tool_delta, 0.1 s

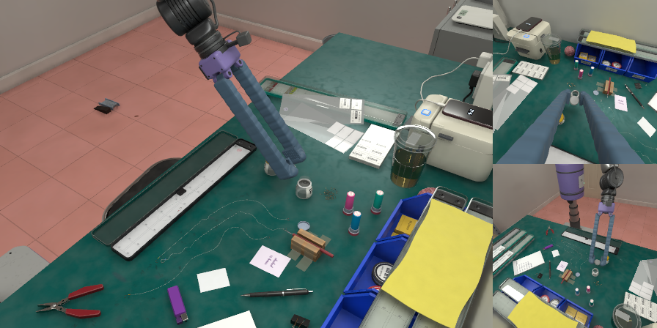R 82 677 785, 53 81 -24, -41 0 -91, 31. Camera 767, -2 65 76, 100 3 0

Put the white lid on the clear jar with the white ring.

R504500503500500500495
